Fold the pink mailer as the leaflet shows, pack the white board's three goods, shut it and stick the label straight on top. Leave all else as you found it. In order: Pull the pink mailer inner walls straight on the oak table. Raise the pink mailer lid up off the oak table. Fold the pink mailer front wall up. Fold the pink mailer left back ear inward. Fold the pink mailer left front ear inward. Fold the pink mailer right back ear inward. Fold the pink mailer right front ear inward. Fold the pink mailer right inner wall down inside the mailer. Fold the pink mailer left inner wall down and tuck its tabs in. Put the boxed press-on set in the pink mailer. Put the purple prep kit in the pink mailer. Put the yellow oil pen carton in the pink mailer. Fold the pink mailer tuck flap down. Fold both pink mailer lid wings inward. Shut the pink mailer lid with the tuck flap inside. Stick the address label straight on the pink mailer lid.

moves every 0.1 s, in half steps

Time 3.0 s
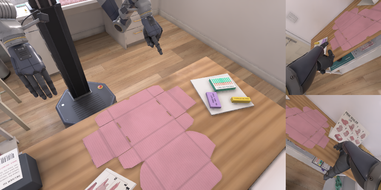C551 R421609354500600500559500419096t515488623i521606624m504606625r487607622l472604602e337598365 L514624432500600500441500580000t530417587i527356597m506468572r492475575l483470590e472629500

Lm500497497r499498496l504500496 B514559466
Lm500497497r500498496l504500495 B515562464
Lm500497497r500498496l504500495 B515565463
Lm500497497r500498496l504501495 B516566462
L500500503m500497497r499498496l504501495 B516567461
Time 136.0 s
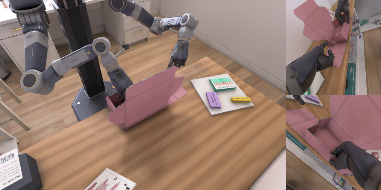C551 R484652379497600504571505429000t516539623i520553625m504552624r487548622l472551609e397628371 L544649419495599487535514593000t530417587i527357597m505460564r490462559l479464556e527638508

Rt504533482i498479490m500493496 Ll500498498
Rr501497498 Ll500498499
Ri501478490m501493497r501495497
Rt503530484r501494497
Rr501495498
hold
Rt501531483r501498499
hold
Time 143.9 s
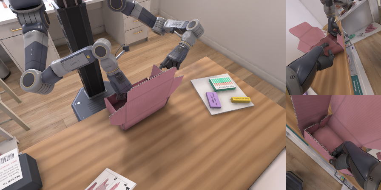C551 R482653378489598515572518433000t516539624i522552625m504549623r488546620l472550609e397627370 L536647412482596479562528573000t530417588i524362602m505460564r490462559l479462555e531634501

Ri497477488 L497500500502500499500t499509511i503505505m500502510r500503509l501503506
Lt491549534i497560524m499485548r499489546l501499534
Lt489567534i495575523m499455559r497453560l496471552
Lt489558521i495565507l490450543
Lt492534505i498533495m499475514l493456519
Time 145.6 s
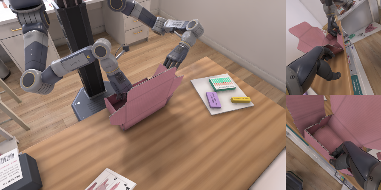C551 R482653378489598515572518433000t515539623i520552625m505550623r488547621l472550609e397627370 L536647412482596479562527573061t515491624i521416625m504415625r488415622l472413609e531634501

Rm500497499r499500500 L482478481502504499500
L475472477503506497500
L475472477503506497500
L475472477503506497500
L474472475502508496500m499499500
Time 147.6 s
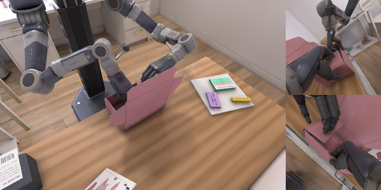C551 R482653378489598515572518433000t515539623i520552625m504550623r487547621l472550609e397627370 L512643390466590475573543553061t515491624i521414625m504415625r488415622l472413609e529634481

hold
L497502500503500500500
L497514500506506513500
Rt498531484i498475486r500500501 L496530498510512528500m500499501
L495526497512512524500m500500501
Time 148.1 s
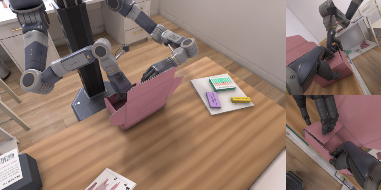C551 R482653378489598515572518433000t515539623i520552625m504550623r487547621l472550609e397627370 L511645390455587480571548551061t515491624i521415625m504414625r488415622l472413609e528635478

Rr501496498 L493512498515510511500
L494502500515510506500m500502500
Rr501498499 L494502500515508503500
L494502500m500503500
L496500501503502500500m500503500
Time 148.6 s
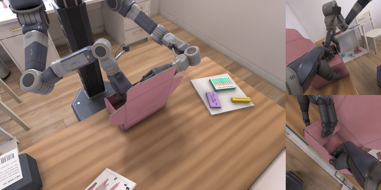C551 R482653378489598515572518433000t515538624i521551625m504549623r488546621l472550609e397627370 L510647390448585494571547552061t515491624i521416625m504414625r488415622l472413609e528631472

Le504492499
hold
Lm501503500
L498502501502500499500t500497500i500503500m500502500r500503500l500502500
L500504500504502499500t500494500i500505500m500501500r500505500l500505500
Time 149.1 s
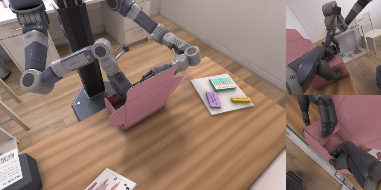C551 R482653378489598515572518433000t515538624i521551625m504549623r488546621l472550609e397627370 L510647390448585494571547552060t515490624i521416625m504414626r488415622l472414609e529630472

L500506500507504499500i500505500r500501500
L503508500510504499500t500495500i500505500m500500499l500504500
L503510500513504500500t500496500i500505500l500504500
L501510502512504498500t500496500i500505500r500501500l500505500
L501510502510502499500t500497500i500499500r500501500l500505500
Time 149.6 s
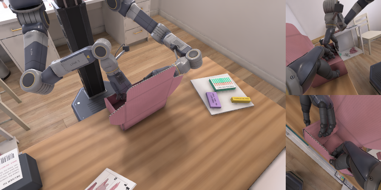C551 R482653378489598515572518433000t515538624i521551625m504549623r488546621l472550609e397627370 L511649390448585504574542553049t515483624i521423625m504415625r488415621l472421609e529627468

L501512502512502495500t500497500i500499500m500500501l500505500
L501512502515502490500t499497500l500499500
L500512500517502486500t499497500l500499500
L497514500517500486500t500497500
L497514500517500486500t500497500
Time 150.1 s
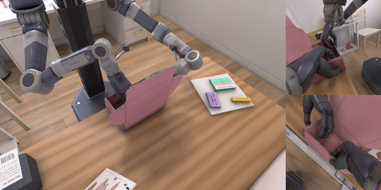C551 R482653378489598515572518433000t515538624i521551625m504549623r488546621l472550609e397627370 L512652391456588516577529556045t515479624i521421625m504415626r488415622l473421609e529624465

L500514500517500486500t500497500
L500512500516502484500
L500512500516502484500t500498500
L498512501515500487500t500498500
L498512501515500487500t500498500
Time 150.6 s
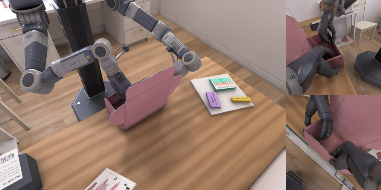C551 R482653378489598515572518433000t515538624i521551625m504549623r488546621l472550609e397627370 L512655391468590529581510558042t515475624i521421625m504415626r488416622l473420609e528620461

L501506502508500494500t500498500
L501498502498500504500t500498500
L501496502493500511500t500498500
L501494502492500512500t500498500
L501494504492500512500t500498500l500501500
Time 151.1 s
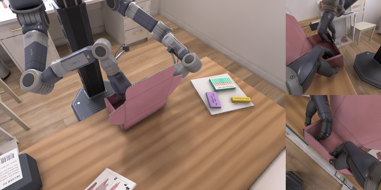C551 R482653378489598515572518433000t515538624i521551625m504549623r488546621l472550609e397627370 L513656391465589529581513558039t515472624i521421625m504415626r488416622l473420609e528620460

L501494504493500511500t500498500
L501494502492500509500t500498500e502500506
L501494502492498509500
L501496502495498507500t499498500
L498498501498500504500
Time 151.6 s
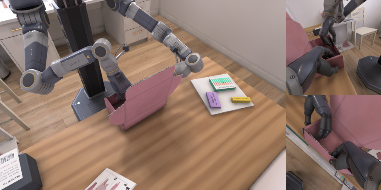C551 R482653378489598515572518433000t515538624i521551625m504549623r488546621l472550609e397627370 L513654392457587523579524557036t515469624i521421626m504415626r488416622l473420609e528622462

hold
L498500501i500502500m500501500
Lt502485495i500510499m500505499r500502500
L497504500506500492500t504472488i500517497m500509498r500504500l500503500
L494508500513500481500t504468484i499520496m500510498r500505500l500504500
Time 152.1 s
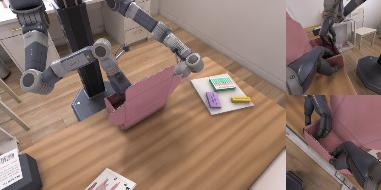C551 R482653378489598515572518433000t515538624i521551625m504549623r488546621l472550609e397627370 L513655392459588525579521557026t516464623i521426625m504420625r488417622l473421609e528621462

L491508495516500476500t503472486r500505500l500502500
L489510493516500476500t503474487i499516495m500506499r500505499l500503500
L491508495507500489500i499517495r500505499
L495506497497500505500t503473487i499516496r500505500l500503500
L496502498490500513500t503472486m500503500r500504500
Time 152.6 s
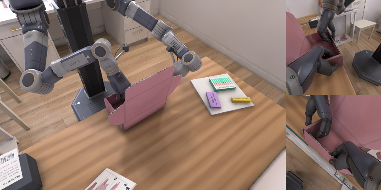C551 R481653378489598515572518433000t515538624i521551625m504549623r488546621l472550609e397627370 L513655392468589532581508559018t516461622i521429624m504426624r488425621l473425609e528619460

L497498500489500515500
L496496498489500515500r500504499
L496492498489500515500
L496492498491500511500i500517496
Rt499532484i497475486m500499499r500498499 Lt504472486i500519495m500505499l500502500
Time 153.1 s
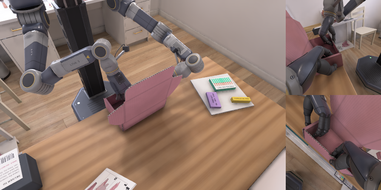C551 R481653377489598515572519433000t515538624i521551625m504549623r488546621l472550609e397627370 L514655392458587524579523557017t515460622i520429625m504427624r487427621l473426609e528622462

hold
Ll500502500
Rr500499499 Lr500503500
L492494496500500500500
L490498495507500489500
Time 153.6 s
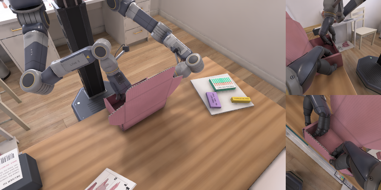C551 R481653378489598515572518433000t515538624i521551625m504550623r488546621l472550609e397627370 L514655392457587524579523557015t515460622i520430625m504429624r487428621l473428609e528622462

L489504493513500481500e502478487
L489510493516500479500
L491512495515500480500
L492510496505500493500i500515496m500502499r500503500
L496508498495500507500
